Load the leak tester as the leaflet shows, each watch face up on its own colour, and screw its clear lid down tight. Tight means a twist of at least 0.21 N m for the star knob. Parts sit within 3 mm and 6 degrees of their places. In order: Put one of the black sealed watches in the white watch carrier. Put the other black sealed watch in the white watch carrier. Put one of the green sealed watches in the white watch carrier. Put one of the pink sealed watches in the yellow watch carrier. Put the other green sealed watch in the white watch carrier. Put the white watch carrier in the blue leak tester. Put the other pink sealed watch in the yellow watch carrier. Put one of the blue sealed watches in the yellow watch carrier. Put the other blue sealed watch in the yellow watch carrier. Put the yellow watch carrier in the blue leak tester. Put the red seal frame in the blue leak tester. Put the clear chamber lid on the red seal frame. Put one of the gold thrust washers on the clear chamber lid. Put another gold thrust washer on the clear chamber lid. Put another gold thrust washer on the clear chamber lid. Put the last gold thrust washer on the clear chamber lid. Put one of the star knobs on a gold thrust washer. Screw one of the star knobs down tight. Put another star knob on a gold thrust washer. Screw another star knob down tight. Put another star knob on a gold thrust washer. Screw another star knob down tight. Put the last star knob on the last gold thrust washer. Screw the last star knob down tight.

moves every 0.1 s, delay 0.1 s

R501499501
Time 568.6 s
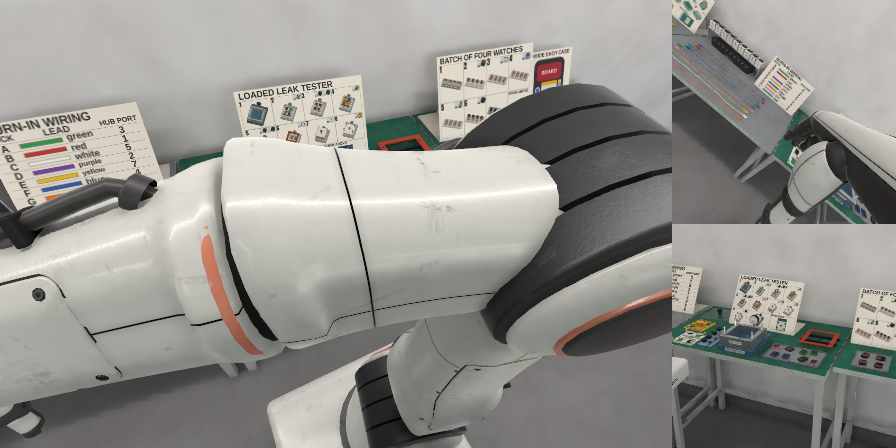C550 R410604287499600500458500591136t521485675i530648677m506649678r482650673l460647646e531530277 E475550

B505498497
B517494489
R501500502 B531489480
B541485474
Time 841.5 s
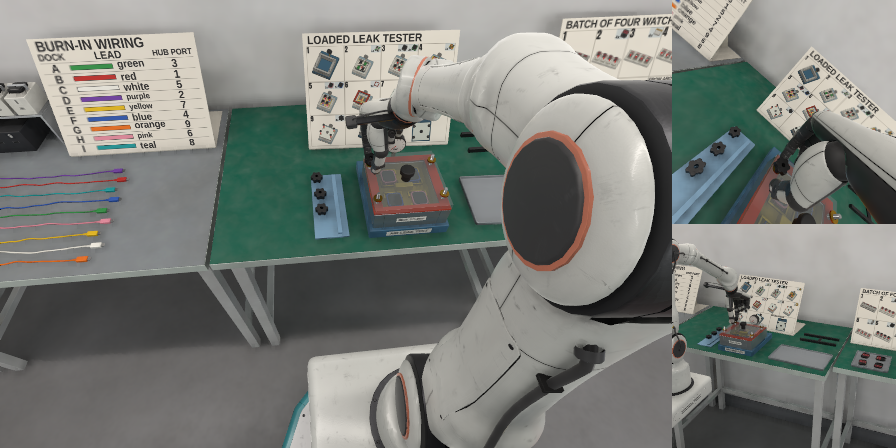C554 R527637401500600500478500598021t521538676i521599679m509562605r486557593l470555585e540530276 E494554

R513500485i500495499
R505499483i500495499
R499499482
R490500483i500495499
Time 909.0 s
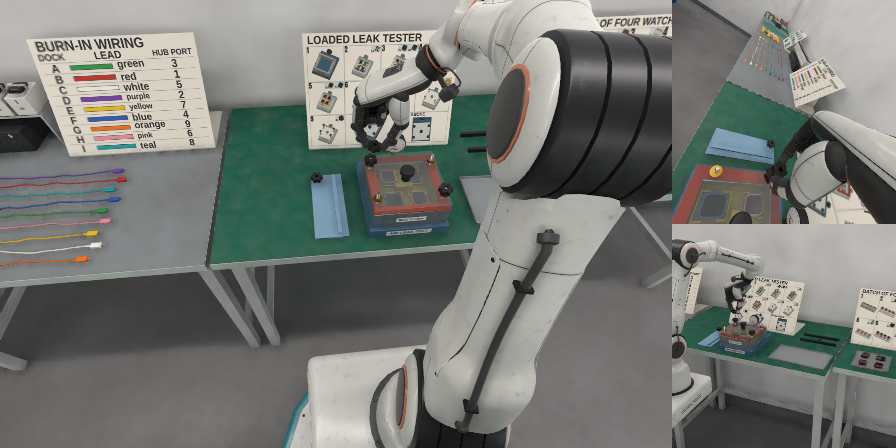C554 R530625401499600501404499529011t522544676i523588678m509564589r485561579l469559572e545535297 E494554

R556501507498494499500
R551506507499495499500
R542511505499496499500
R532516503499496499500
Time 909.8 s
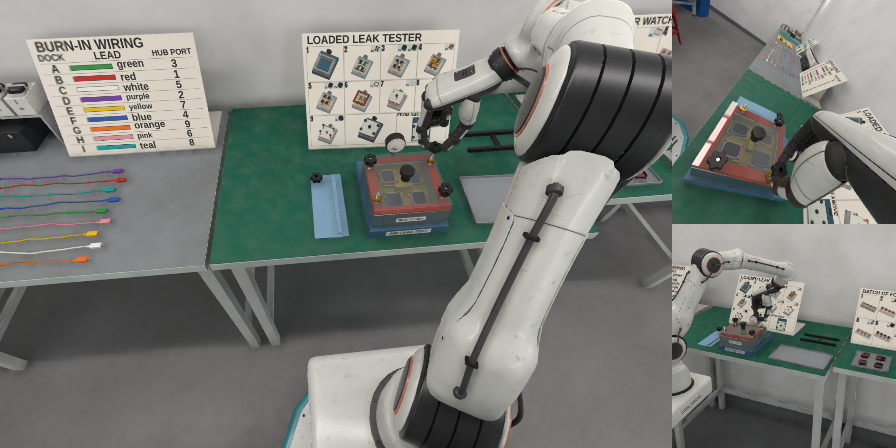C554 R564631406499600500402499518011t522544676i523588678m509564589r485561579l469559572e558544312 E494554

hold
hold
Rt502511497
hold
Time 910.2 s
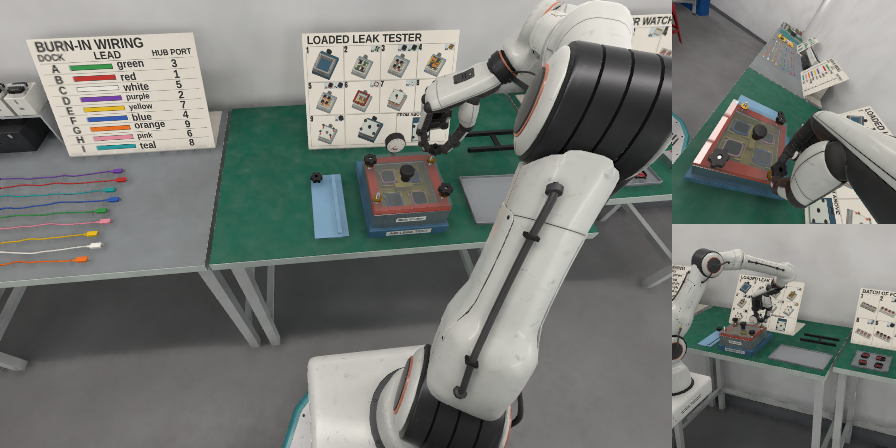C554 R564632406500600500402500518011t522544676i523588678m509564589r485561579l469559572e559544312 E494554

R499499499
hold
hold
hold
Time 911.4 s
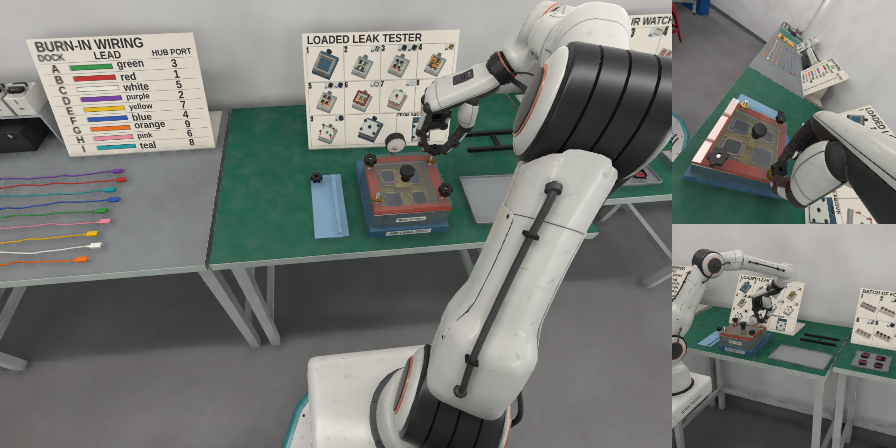C554 R564633406500600500402500518010t522544676i523588678m509564589r485561579l469559572e559545313 E494554

R499501500
R499501500
hold
R500500499
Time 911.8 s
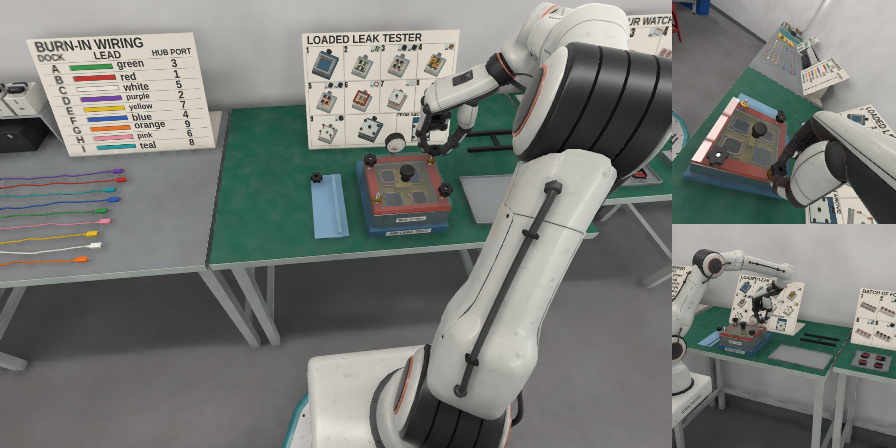C554 R564634407500600500402500518010t522544676i523588678m509564589r485561579l469559572e559545313 E494554

R500500499
R500502498
R500503498
R500504499
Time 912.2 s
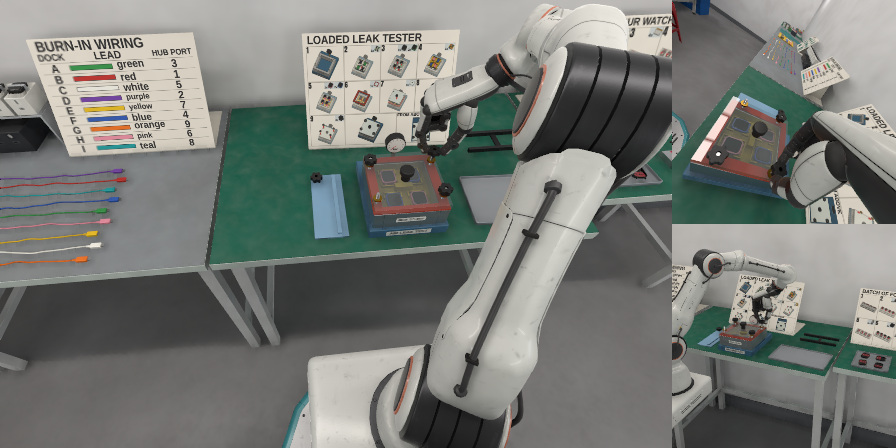C554 R564635407500600500402500518010t522544676i523588678m509564589r485561579l469559572e559545313 E494554

R500504499
R500503499
R500501499
hold
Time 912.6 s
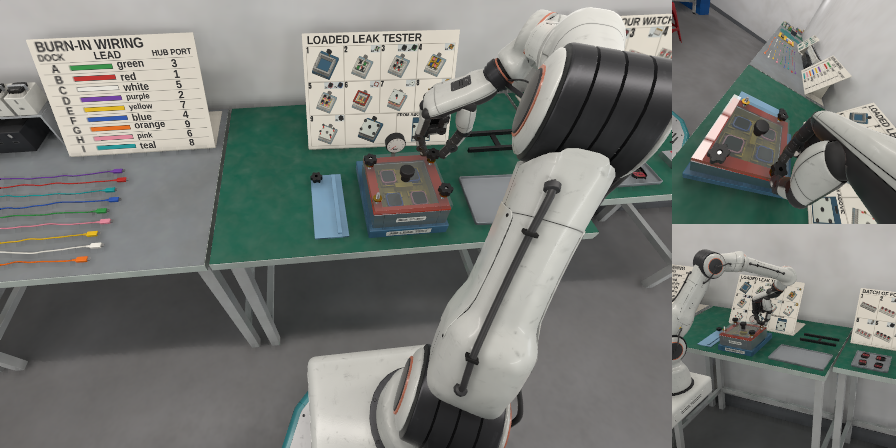C554 R564637407500600500402500518010t522544676i523588678m509564589r485561579l469559572e559546314 E494554

R500499499
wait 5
Rt501509498i501489497
Rt500505499i500495499
Rt500499500i500501500
hold
Rt500498500i500501500
Rt500498500i500502500
Rt500497500i500503500
Ri500504500
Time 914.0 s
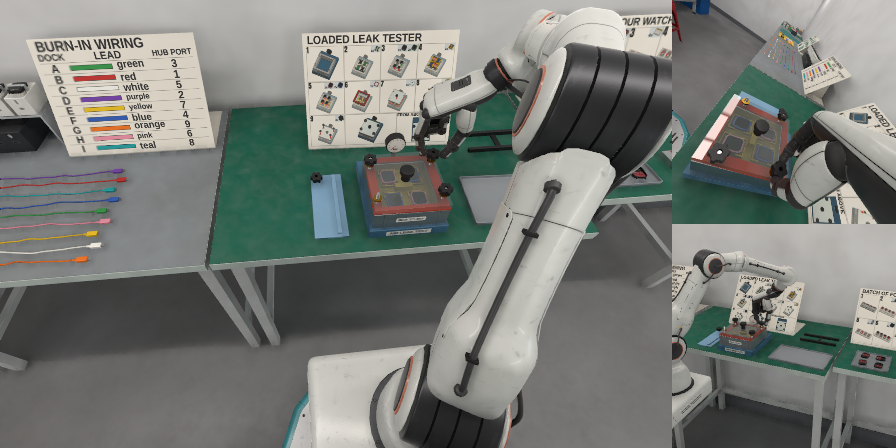C554 R564637407500600500402500518015t522542676i522591678m509564589r485561579l469559572e559546314 E494554

Rt500498500m500500503r500499502l500499502
Rt500498500m500499508r500499505l500499505
Ri499501500m500499508r501495507l500498504
R505500503m499501507r500498508l501498507
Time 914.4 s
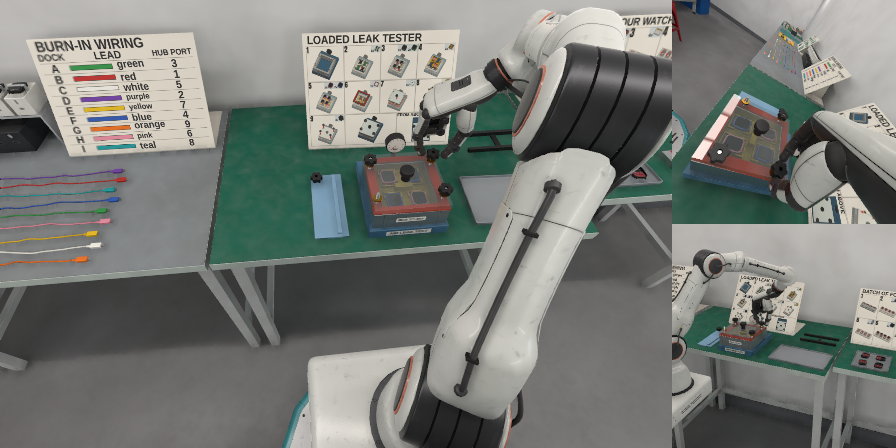C554 R564637407500600500402500518019t522539676i522595678m509563595r486560583l469558576e559546314 E494554

R514501509m499502505r500500506
R519501511m500500503r500501505l500501504
R519501508m500500503l501500502
R518500500i500495499m500500503r500499502l501500502
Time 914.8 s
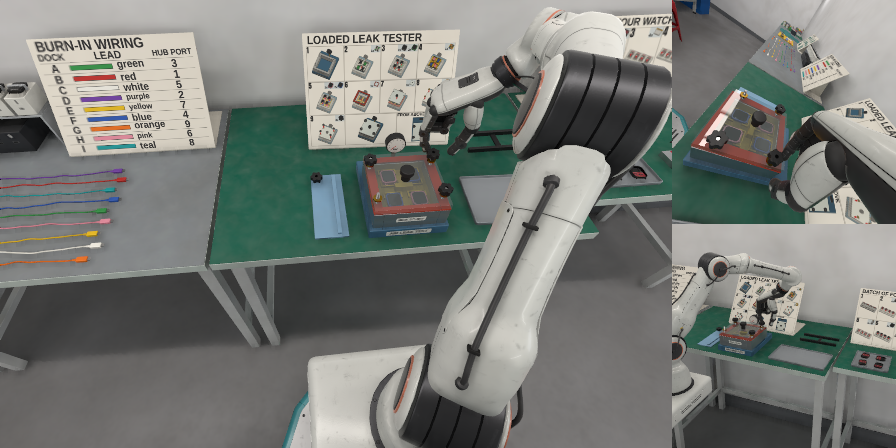C554 R570637410500600500402500518021t522538676i521598679m509563601r486558591l469557582e562549317 E494554

R516499492m500500503r500499502
R512499485i501495499l500499501
R507499479m500499502
R499499477
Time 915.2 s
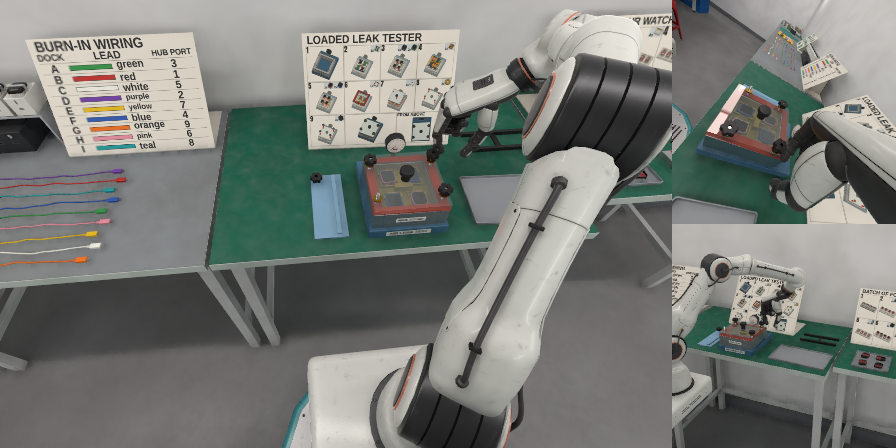C554 R576637407500600500402500518018t522538676i521593678m509563603r486557594l469556584e564550317 E494554

R492500479
R486501484
R482500489i499503501
R481499497i499505501
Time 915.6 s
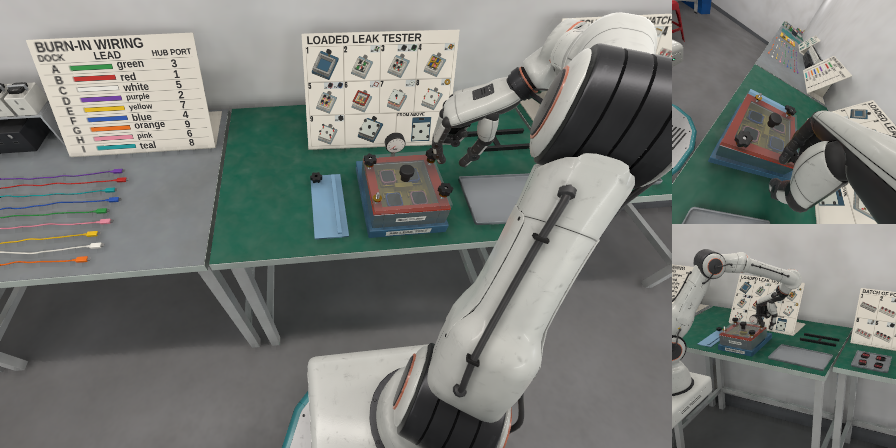C553 R573637400500600501402500518016t522538676i523590677m509562605r486557594l469556584e562545311 E494554

R482499505i499507501
R486500513
R492500518
R499499520i498503501
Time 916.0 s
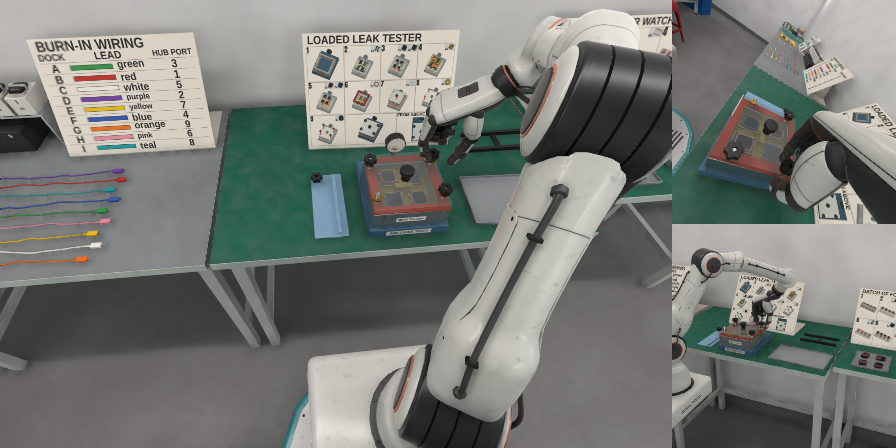C553 R567637403500600500402500517019t522538676i522595678m509562605r486557594l469556584e560544311 E494554

R507499520
R513499515i499498500
R517499508i500496499
R518499500i500495499
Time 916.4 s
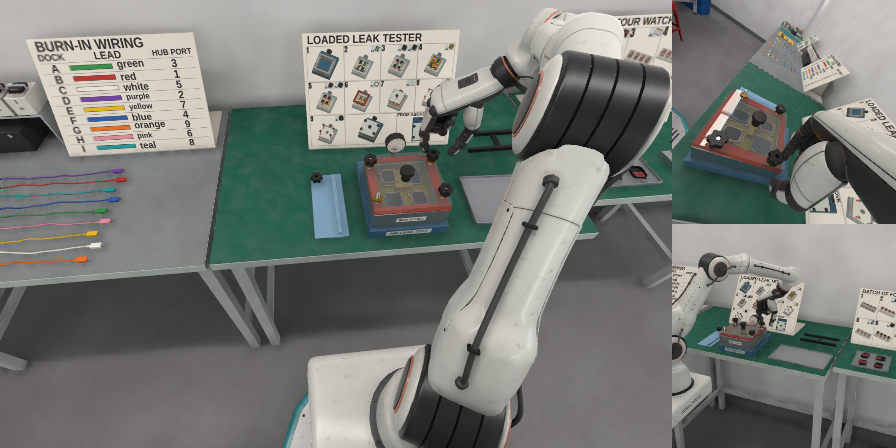C554 R570637410500600499402500517021t522538676i521599679m509562605r486557594l469556584e562549318 E494554

R516499493i500497499
R512499486i501496499
R507499480i501496499
R499500477i501498500
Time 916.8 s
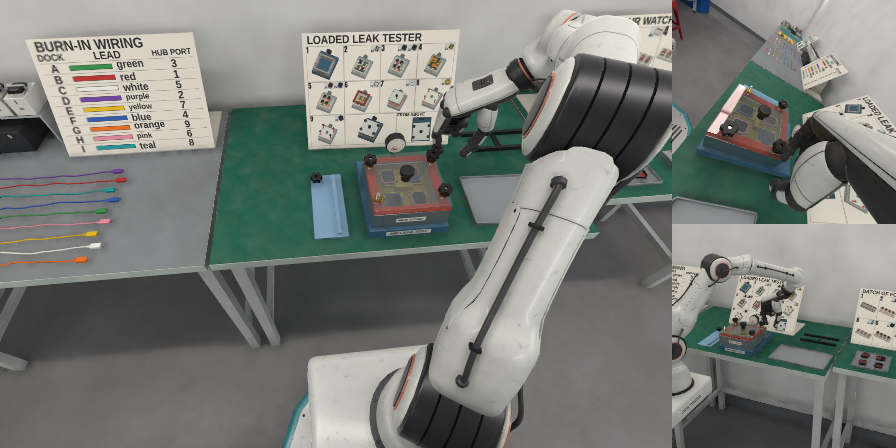C554 R576637407500600500402500518019t522538676i521594677m509562604r486557594l469556584e564550317 E494554

R492500478
R486500483
R482500489i499504501
R481500498i499506501
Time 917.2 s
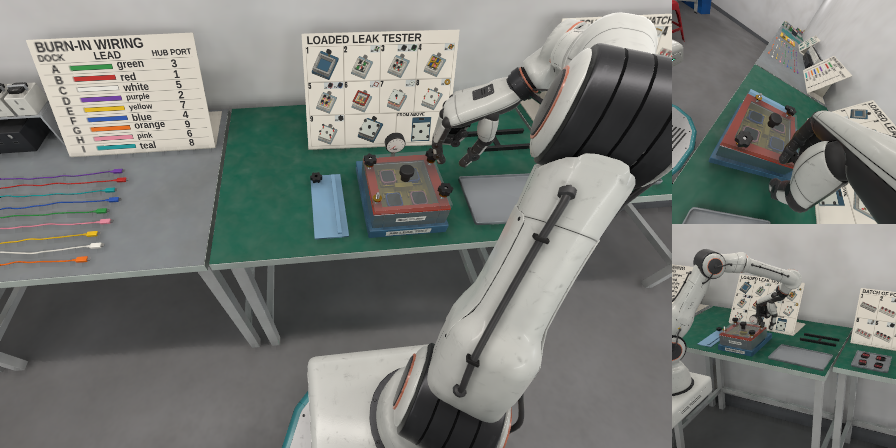C553 R573637400500600501402500518017t522538676i522590677m509562605r486557594l469556584e562544311 E494554

R482499506
R486500512
R492500517i499503501
R499499520
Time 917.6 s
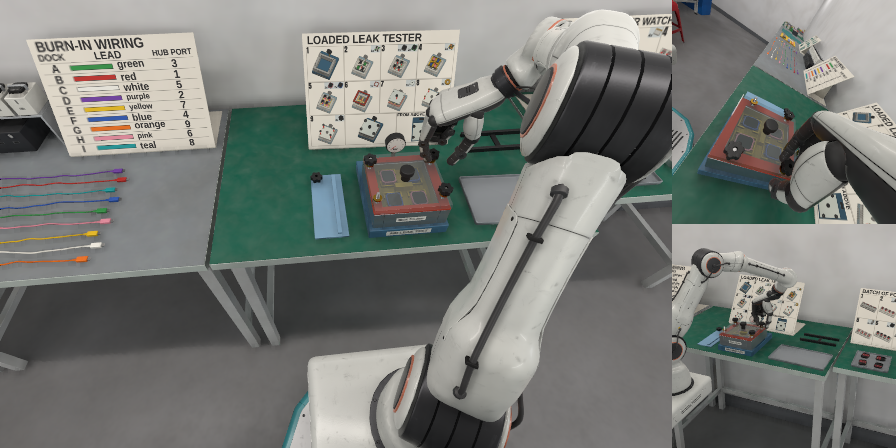C553 R567638403500600500402500517019t522538676i522595678m509562605r486557594l469556584e560544311 E494554

R507499520
R513499515i499498499
R517500508i499497499
R518499500i500495499
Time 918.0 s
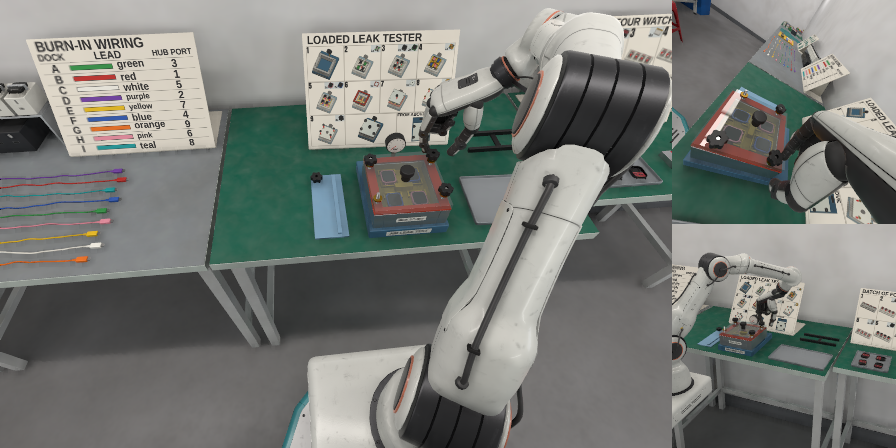C554 R570638410500600499402500517021t522538676i521599679m509562605r486557594l469556584e562549318 E494554

R517499492
R512499486
R507500481i501497499
R499500477
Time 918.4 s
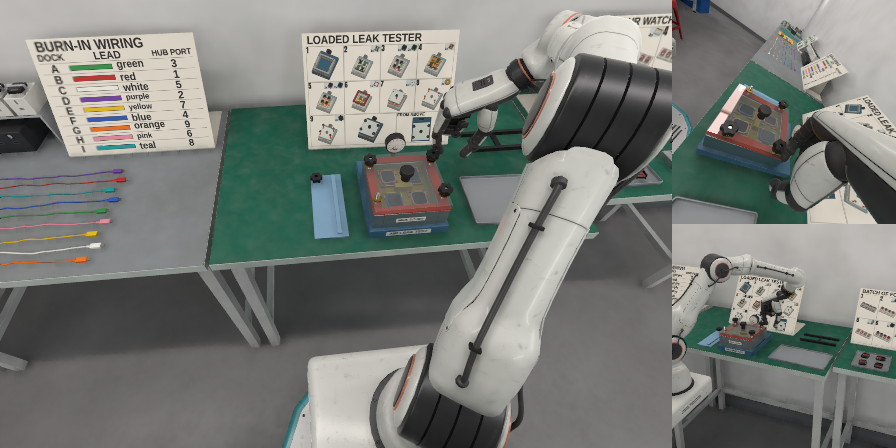C554 R576637407500600501402500518019t522538676i521595678m509562604r486557594l469556584e564550317 E494554

R492500478
R486500483
R482500489i499503501
R481500497i499505501
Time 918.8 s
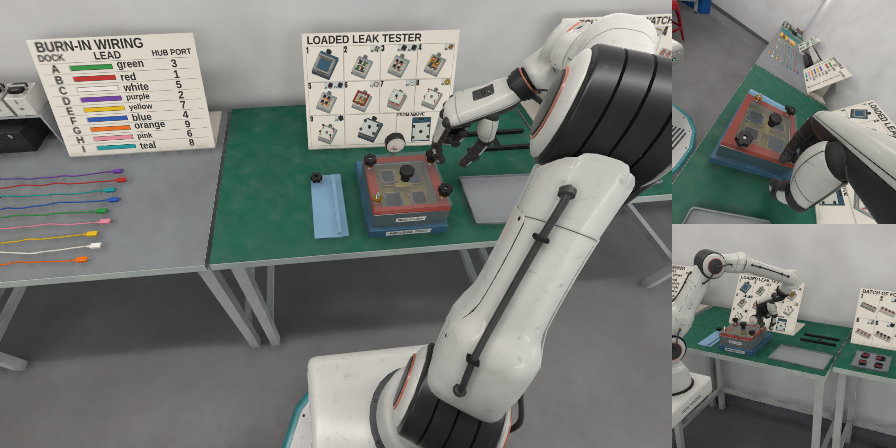C553 R573638400500600501402500518017t522538676i522591677m509562605r486557594l469556584e562545311 E494554

R481500505i499505502
R486500508i499506502
Ri499505501
hold
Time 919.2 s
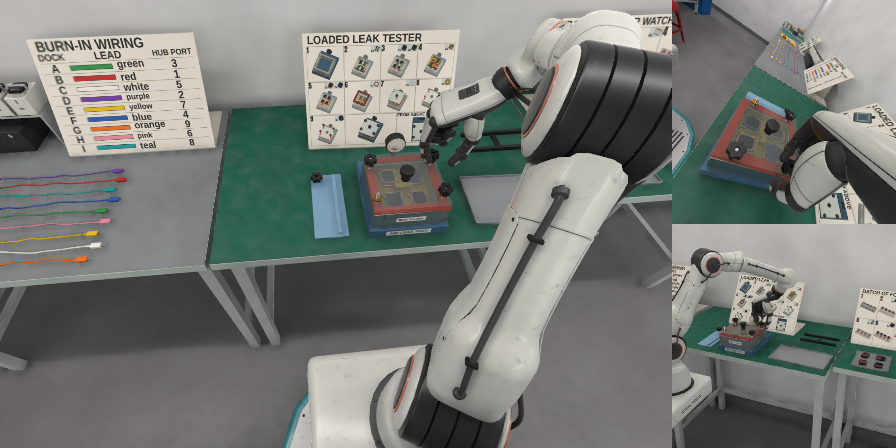C554 R567638401500600500402500517019t522538676i522595679m509562605r486557594l469556584e560544311 E494554

hold
R499499501i499502500
R498499508
R498499516i499501500
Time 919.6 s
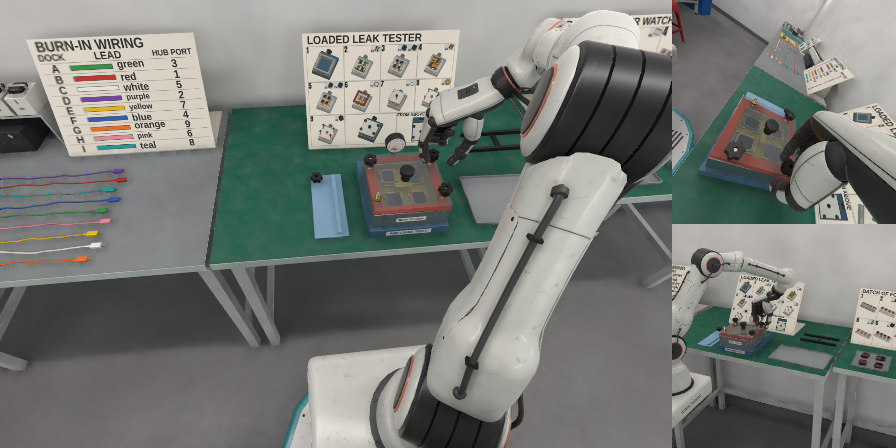C553 R567638402500600500402500517020t522538676i522597679m509562605r486557594l469556584e559544311 E494554

R503500519
R509500518i499498499
R514500513i499496499
R517499506i500494499
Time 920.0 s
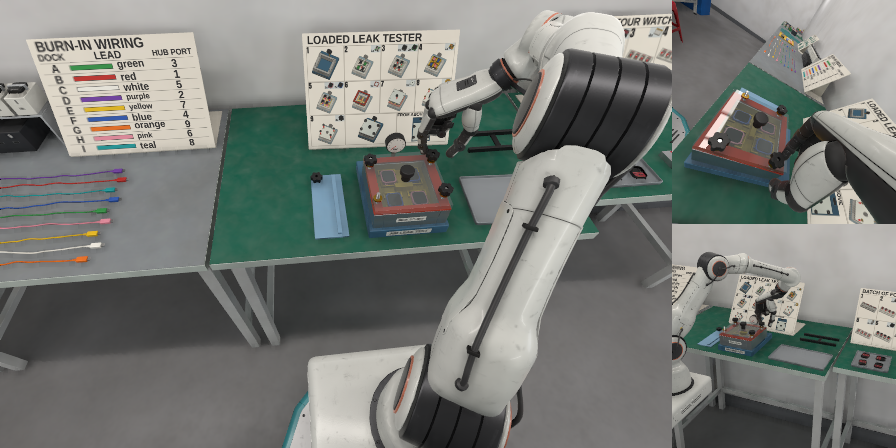C554 R569638410500600500402500517022t522538676i520600679m509562605r486557594l469556584e561548317 E494554

R518499497i500494499
R515499490i500497500
R510499484
R504499479i501497500
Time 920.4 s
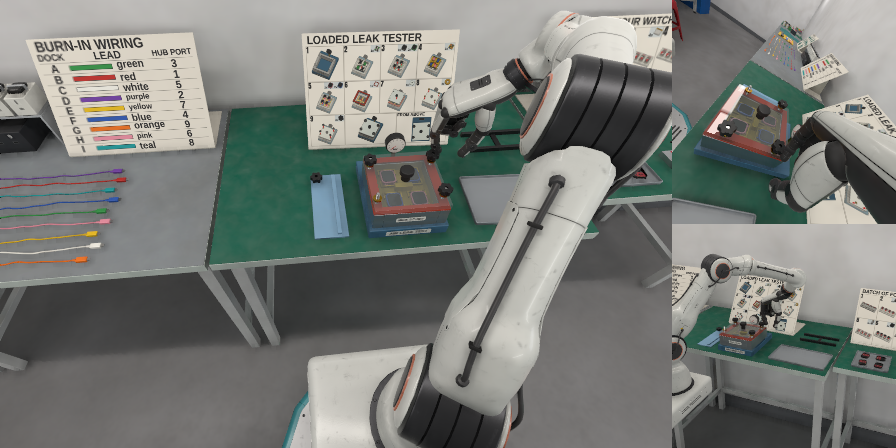C554 R576638409500600500402500518020t522538676i521596678m509562604r486557594l469556584e564550318 E494554

R496500477
R489500479
R484501485i500503500
R481500492i499504500
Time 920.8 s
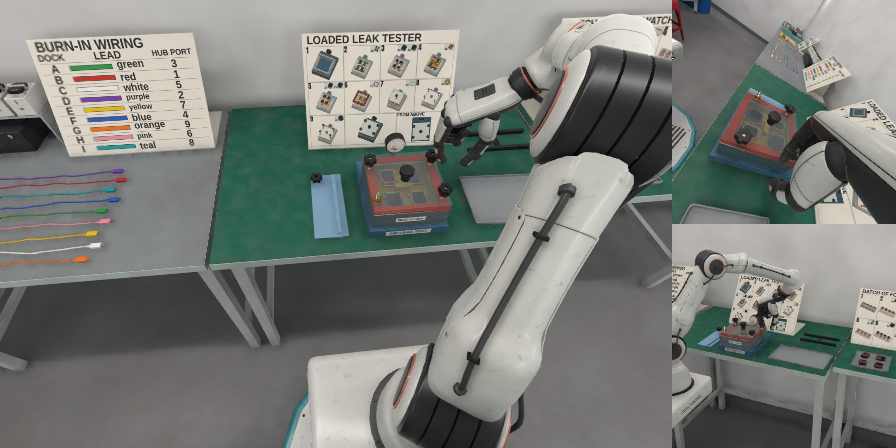C553 R574638400500600501402500518017t522538676i522590677m509562604r486557594l469556584e563545312 E494554

R481500501i499506501
R483499509i499506501
R489500515i499505501
R494499518
